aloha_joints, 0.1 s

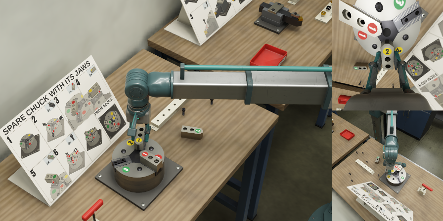R joints 54 90 204 192 0 -90 96, 559 -689 135, 0 0 -100, 50 -87 0, 29. Torso joints 687. Base. Camera 1376 56 1390, -55 -43 -72, -61 79 -1
[0.934, 1.578, 0.204, 0.192, -0.003, -1.575, 1.684, 0.30, 0.687, 0.000, 0.000, 0.000]

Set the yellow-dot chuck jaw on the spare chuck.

[0.934, 1.579, 0.205, 0.193, -0.003, -1.585, 1.684, 0.00, 0.687, 0.000, 0.000, 0.000]
